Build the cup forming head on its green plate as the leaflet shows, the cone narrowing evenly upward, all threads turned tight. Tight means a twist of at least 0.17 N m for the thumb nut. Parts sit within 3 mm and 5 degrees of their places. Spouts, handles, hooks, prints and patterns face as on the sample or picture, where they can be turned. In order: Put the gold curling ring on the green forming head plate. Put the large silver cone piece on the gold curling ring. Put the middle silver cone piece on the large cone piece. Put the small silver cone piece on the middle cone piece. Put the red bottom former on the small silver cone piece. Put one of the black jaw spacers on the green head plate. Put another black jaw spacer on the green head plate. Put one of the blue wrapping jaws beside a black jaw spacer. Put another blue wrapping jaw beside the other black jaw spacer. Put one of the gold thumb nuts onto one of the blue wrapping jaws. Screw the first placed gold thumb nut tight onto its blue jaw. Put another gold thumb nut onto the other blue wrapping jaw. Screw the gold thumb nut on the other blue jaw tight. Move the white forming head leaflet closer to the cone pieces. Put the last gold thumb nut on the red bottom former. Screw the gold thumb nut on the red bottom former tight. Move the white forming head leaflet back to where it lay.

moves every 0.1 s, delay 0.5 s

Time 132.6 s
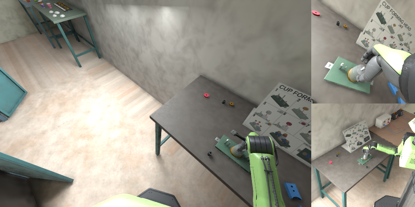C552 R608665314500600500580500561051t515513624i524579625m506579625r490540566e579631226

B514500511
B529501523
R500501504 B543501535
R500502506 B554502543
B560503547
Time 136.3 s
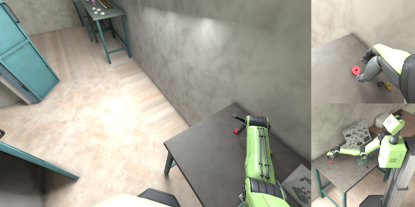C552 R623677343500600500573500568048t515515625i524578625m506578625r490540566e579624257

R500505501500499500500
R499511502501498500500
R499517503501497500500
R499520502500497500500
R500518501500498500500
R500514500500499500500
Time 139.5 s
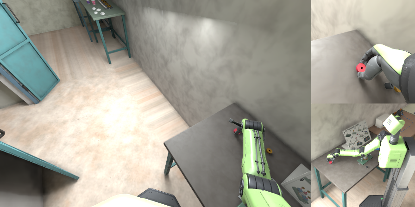C552 R623687344500600500570500571028t515524624i523568625m506568625r490541561e577624260

R500475500500502500500r500501499
R498468500500503500500
R492464498
R484464494
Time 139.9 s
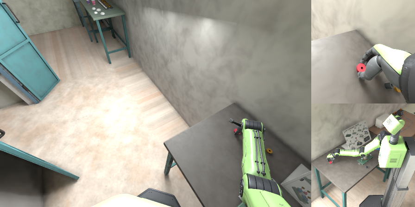C552 R623686344500600500570500571028t515525624i523568625m506568625r490541557e577624260

R476466489500498500500
R470470484500497500500
R465474480500496500500
R464477478499496500500
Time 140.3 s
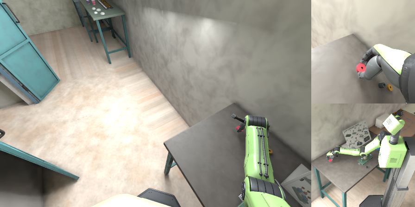C552 R622675344500600500572500569028t515525624i523568625m506568625r490542556e578625257

R467481479499496501500
R472484481500497501500
R479488485500497501500
R486492490
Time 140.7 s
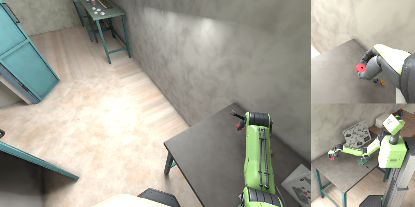C552 R611662338501600501570499571028t515525624i523568625m506568625r490542556e576629249

R493496495
R497499499
hold
hold
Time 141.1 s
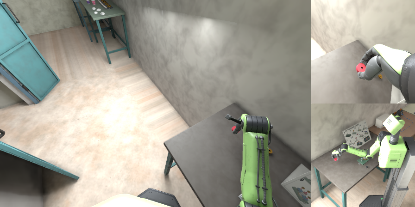C552 R599655329500600501567499575028t515525624i523568625m506568625r490542556e572632242

R500500500 B499500499
B493500491
B481500477
R500499497 B467501463
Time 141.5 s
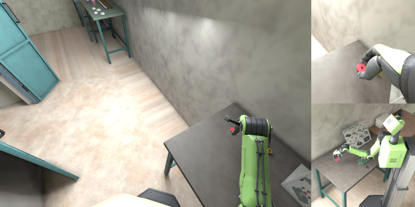C552 R598654328500600500566500575028t515525624i523568625m506568625r490542556e572633241

B455501454
R499497495 B448502444
R499498498 B444502437
B444502435
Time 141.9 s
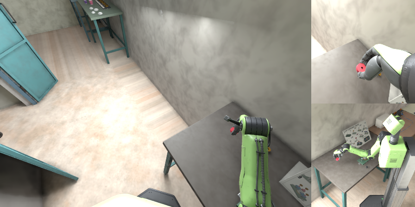C552 R598654327500600500566500575028t515525624i523568625m506568625r490542556e572632239

R500500500500500500500 B447502438
B454501445
B464500458
R499500503 B478500473
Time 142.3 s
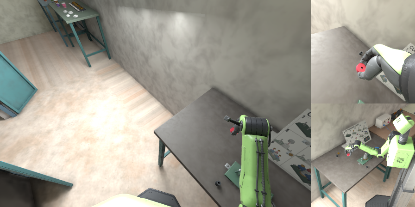C551 R598654328500600500566500575028t515525624i523568625m506568625r490542556e572633241

hold
R500501505
hold
hold
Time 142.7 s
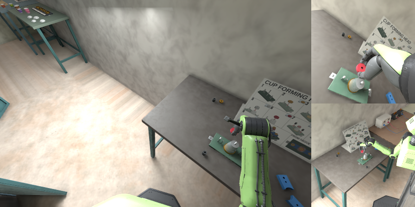C551 R598653328500600501566500575028t515525624i523568625m506568625r490542556e572633242

hold
hold
Rt502518495m499490496r500501499
hold
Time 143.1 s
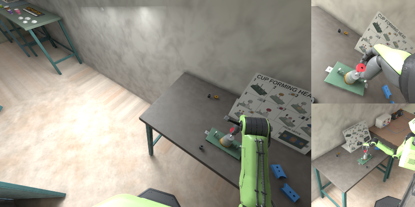C552 R597654328500600500566500575028t515525624i523568625m506568625r490542556e571633240

R500500501
hold
hold
R499500497
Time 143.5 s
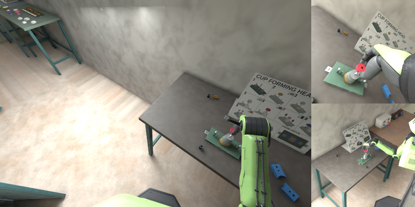C551 R598654328500600500566500575028t515525624i523568625m506568625r490543556e572633241

R499500494
R499499494
hold
R499499499
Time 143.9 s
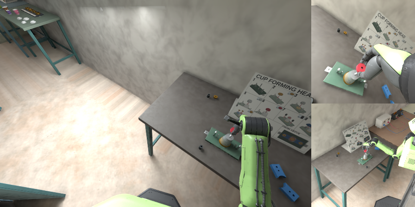C551 R598654328500600500566500575028t515525624i523568625m505568625r490543555e572633242

hold
hold
R500501500
R500507500
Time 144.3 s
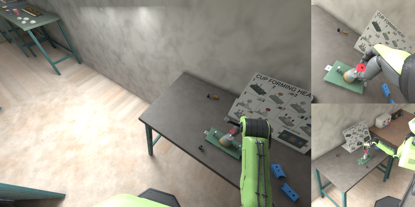C551 R597653326500600500566500575028t515525624i523568625m505568625r490543555e572633240

R500513500
R500514500500499500500
R500512500
R499510500500499500500
R499509500500499500500
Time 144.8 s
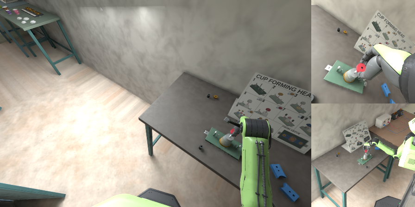C552 R597654326500600500566500575028t515525624i523568625m505568625r490543555e572633239

R500510500500499500500
R500511500500499500500
R500512499500499500500
R500511500500498500500
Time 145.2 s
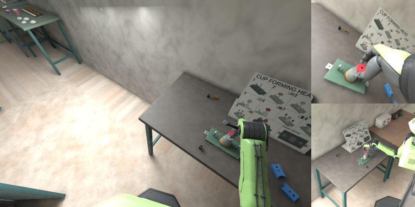C552 R597659326500600500565500576028t515525624i523568625m505568625r490543555e571634238

R500507500t501518496i499491498
hold
hold
hold
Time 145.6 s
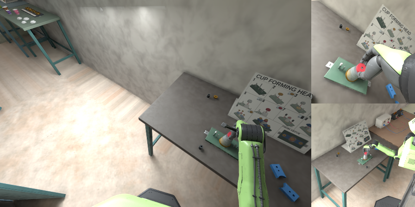C552 R597663326500600500564500576028t515525624i523568625m505568625r490543555e570634237

Rt500514497i500493498m500493498
Rt500505499i500498499m500498499
Rt500499500i500501500m500501500
Rt501498500i499502500m500502500
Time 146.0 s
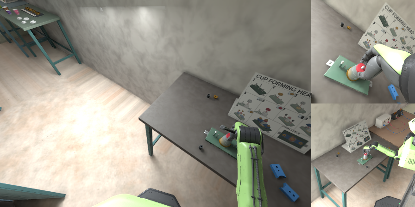C552 R597666326500600500563500577028t515524625i523567625m505568625r490543555e569634236

Rt500497500i499503500m500503500
Rt500496500i500504500m500504500
R500500500500500500500t500494500i500507500m500506500r500498504
Rt501496500r500497506
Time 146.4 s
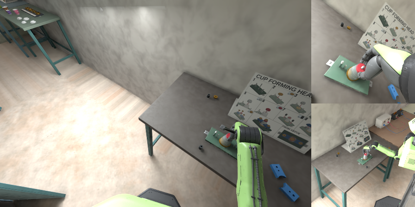C552 R597666326500600500563500577031t514523625i524569625m505569625r490543555e569634236

Rm501503500r500497507
Rr500499506
Rr500500504
Rr500500503
hold
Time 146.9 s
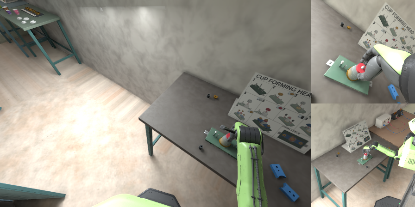C552 R597666326500600500563500577042t514518625i523575625m505575625r490542558e569634236

Rr500500501
hold
R500499500
R500493500500501500500
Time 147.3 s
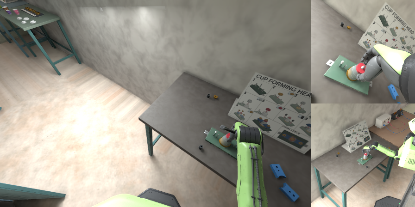C552 R597666326500600500563500577045t515517625i523577625m506576625r490540564e569634236

R499485500
R498475500500502500500
R495470500
R483483499499496500500
R469503497498488501500
R460521495498484501500
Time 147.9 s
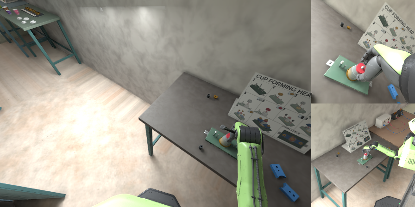C552 R597664326500600500564500577045t515517625i523577625m506576625r490540566e570634237

R458529493499483501500
R458532492500484501500
R459531491501485500500
R463527491501486500500
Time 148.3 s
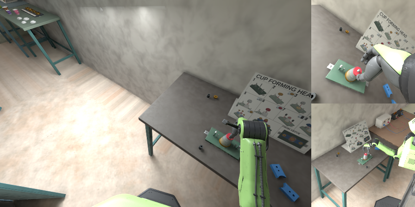C552 R593656326500600499561501579045t515517625i523577625m506576625r490540566e567635238

R467522491501488500500
R474516493501492500500
R482511495501495500500
R491505498501497500500
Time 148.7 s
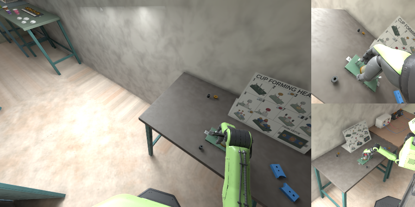C552 R576668323499600498542502591045t515517625i523577625m506576625r490540566e553639230

hold
hold
hold
R498504500t500505500i500495500m500495500
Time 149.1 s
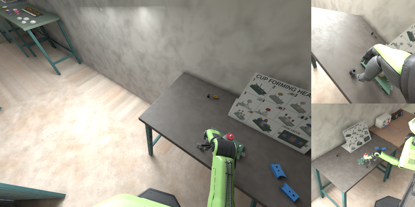C552 R564676319500600499527501596045t515517625i523577625m506576625r490540566e544640225

R496509499
R496514499500499500500t500505500m500495500
R497516499i500499500m500499500
R498516499t500508498i500496499m500496499r500500498
R499512500t500503499i500499500m500498500r500500499
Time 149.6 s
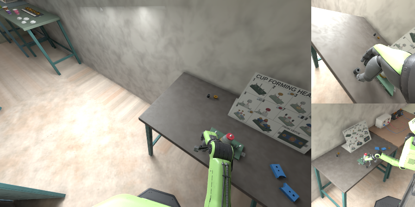C552 R563677319500600500526500597045t515517625i523577625m506576625r490540566e542640224

R500506500500500500500t500508498i500496499m500495499r500500498
R500502500t500497501i500501501m500502501r500500501
hold
hold
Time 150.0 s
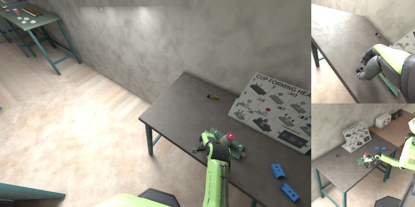C552 R561683319500600500525500597034t515522625i523572625m506571625r490540566e541640223

Rm500501500
hold
Rt500504500i500495500m500495500
Rt500505500i500494500
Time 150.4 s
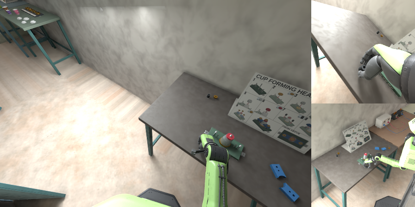C552 R561685319500600500525500597028t515527624i523570625m506569625r490540565e541640223

Rt500505500i500494500m500494500
Rt500505500i500494500m500494500
Rt500504500i500494500m500494500
Rt499504500i500494500m500494500
Rt499500500i500493500m500499500
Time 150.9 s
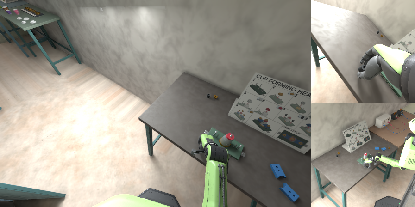C552 R561685319500600500525500597025t515527624i523567626m506567626r490540566e541640223

Ri500493499m500500499
Ri500493500
Rt500506499i500498499m500496499
Rt501512497i499497498m500493498r500501498
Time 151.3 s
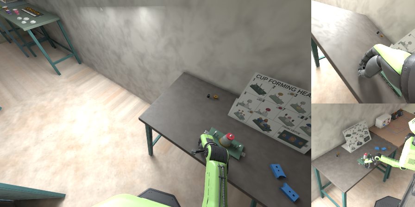C552 R561685319500600500525500597015t516531625i523560626m506561626r490540566e541640223

Rt502514497i499497498r500500497
Rt502514496i499496498m499493497r500500497
Ri499495498r500500497
Rm499492497r500500497
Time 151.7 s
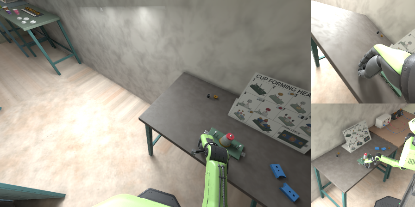C552 R561685319500600500525500597013t515530625i524554626m507561625r490540566e541640223

Rt500512496r500500497
hold
R500499500r500501497
R500492500
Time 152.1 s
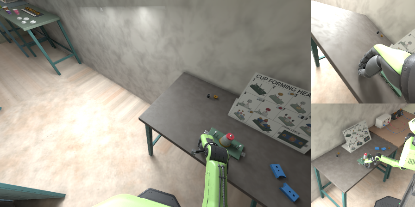C552 R561685319500600500525500597010t516533624i524554625m506561626r490540562e541640223

R500482500
R500470500t499511497m500491496r500501498
R502461501
R511459501499504501500
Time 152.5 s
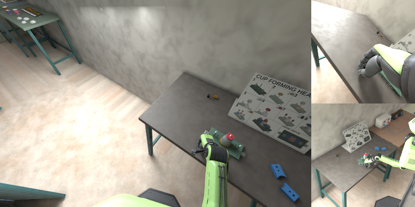C552 R561685319500600500525500597009t516533624i524554625m506561626r490541559e541640223

R521462501497509501500
R533471500497514501500r500501500
R540480499497518501500
R543488498498519501500
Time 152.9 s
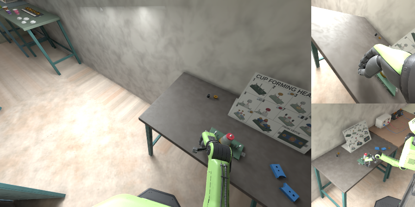C552 R561674319500600500525500597009t516533624i524554625m506560626r490542556e542640225

R544490498498519500500i499496498
R544491498499519499500
R544490498500520499500
R544490497501520499500
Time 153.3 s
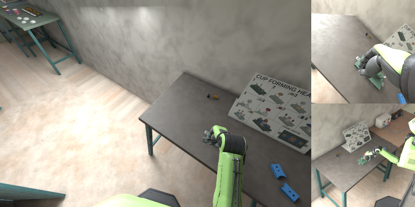C552 R573662318498600497542504591009t516532624i524554625m506560626r490543556e554639230

R544492497502519498500
R542501497502515497500i499497499
R537510496502512497500
R524516496t499512496m500491496
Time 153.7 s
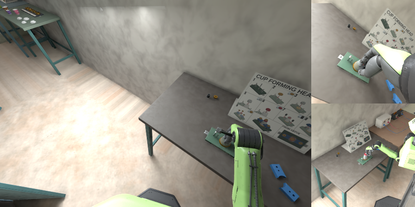C552 R591658318497600496565505575009t516532624i524553625m506560626r490543556e568635232

R510517497501501499500
R502511499
hold
hold
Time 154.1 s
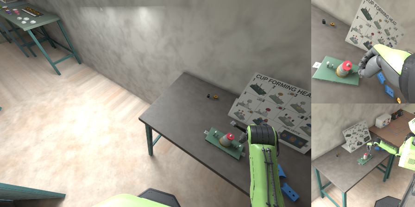C552 R608658317499600499581501559010t516532624i524554625m506560626r490543556e579631232

hold
hold
R499501500500497499500
R499503501499495498500
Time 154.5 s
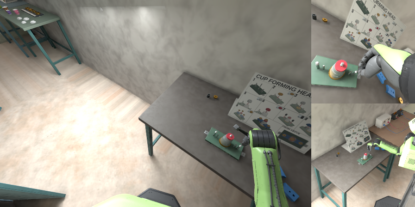C552 R610662316500600500581500558010t515532624i524554625m507560626r490543556e580631230

R498505501498492497500
R497506502498490496500
R497507501498490496500
R498507501498492497500
R498507501499494498500
R499507501500496499500
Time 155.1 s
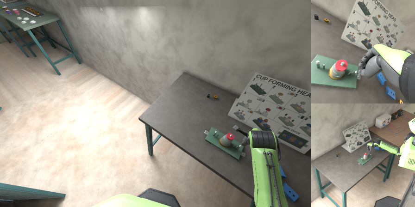C552 R610663317502600499578499562010t515532624i524554625m507560626r490543556e579631230

R499508501
R500509500500498500500
R500513500500498500500i499498499m499490495
R499517500500497500500
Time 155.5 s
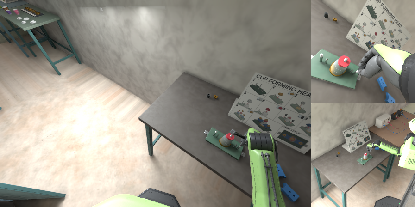C552 R610666317506600497570498571010t515532624i524554625m507560626r490543556e578631229

R499523500500496500500
R499525499500496500500
R500521499500497500500
R500515500500498500500i499496499
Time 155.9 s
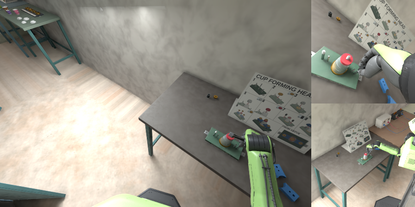C552 R610670317508600497567497574010t515532624i524554625m507560626r490543556e577632228

R500508500t499511497
hold
Ri500497499
hold
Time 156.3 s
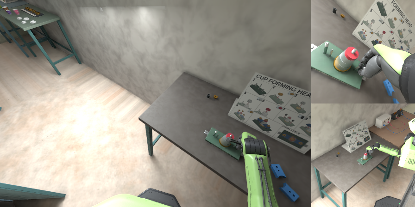C552 R609679317508600497563497578010t515533624i523555625m506560625r490543556e575633227

Rt499509498i500498500m500493497
Rt500503499i499499500m500498499
Rt500499500i499501500m500501500
Rt500498500i500502500m500502500
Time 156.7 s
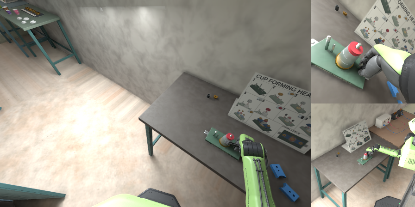C552 R609682317508600497562497578010t515532624i523554625m506560625r490543556e574633227

Rt500497500i500504500m500503500
Rt500496500i500505500m500504500
Rt500494500i500512500m500507500r500498504
Rt500496500m500505500r500499505
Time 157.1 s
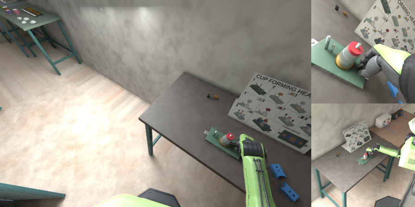C552 R609682317508600497562497578011t515531624i524555626m506561625r490543556e574633227

Rt500498500r500499505
Rr500499505
Rr500499505
Rr500499504
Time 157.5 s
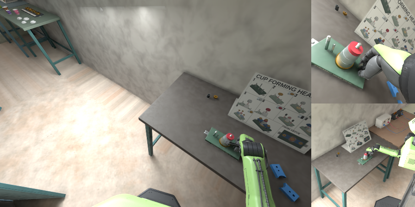C552 R609682317508600497562497578020t515527625i523559625m506565625r490543556e574633227

hold
hold
R500493500500502501500
R500486500501505502500
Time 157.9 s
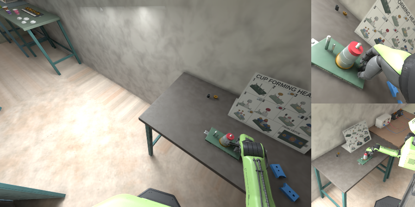C552 R609682317508600497562497578029t515524625i524568625m506569625r490541562e574633227

R500477501502509503500
R502472503502511503500
R507472515502511504500
R512478528501509504500
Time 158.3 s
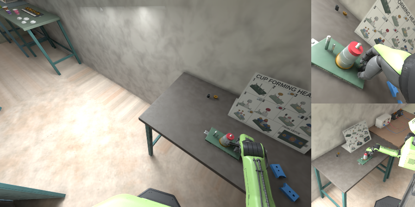C552 R609681317507600497563498578029t515524625i524568625m506569625r490540566e574633227

R514491541500503503500
R514501547500497501500
R511506546500494500500
R508506539500494500500
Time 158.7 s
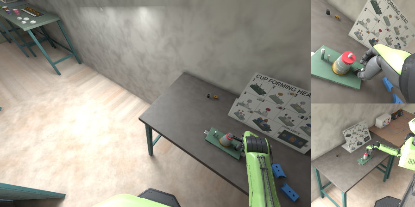C551 R610672318503600499572498570029t515524625i524568625m506569625r490540566e576632228

R504505529501495500500
R502503519501496499500
R500501510
hold
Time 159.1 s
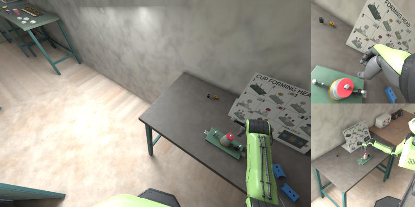C552 R616669337500600499573501568029t515524625i524568625m506569625r490540566e577628249

hold
R500500499500500500500
hold
R500500500 B508500505
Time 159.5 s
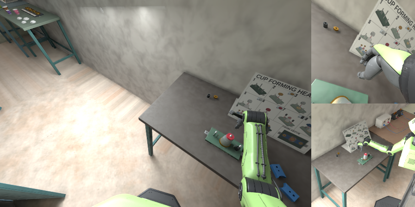C552 R617671346500600500569500573029t515524625i524568625m506569625r490540566e576625258

B521500512
B537501525
B549502538
R500502506 B558503544
R499501503 B561504544
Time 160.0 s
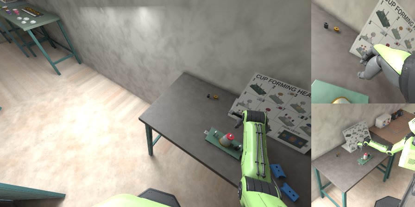C551 R617671347500600500569500573029t515524625i524568625m506569625r490540566e576625259

B561504543
B556504537
B547503530
R500499499 B534503522
